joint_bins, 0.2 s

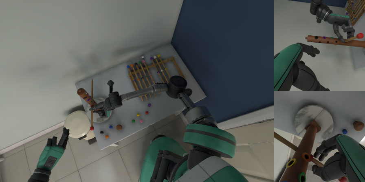R joints 62 51 -49 103 -117 73 14, 619 -188 192, 83 44 -35, -31 -15 -94, 15, tips 15 32 124, 24 62 125, 7 62 126, -10 41 65, -21 39 60. L joints 97 30 -80 62 -36 53 68, 667 9 322, 56 -52 -64, 42 85 -32, 96, tips 15 12 123, 23 -106 124, 6 -106 125, -10 -40 67, -22 -39 60. Torso joints 228. Base. Camera 309 -76 1079, 12 -32 -94, -94 -33 -1

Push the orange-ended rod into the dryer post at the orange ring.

124 138 133 143 132 132 144 41 128 128 128 128 128 128 128 128 128 128 128 129 128 128 128 128 128 128 128 128 128 128 255 128 128 128 128 128 128 128 128 128 128 128 128 128 128 128 128 128 128 128
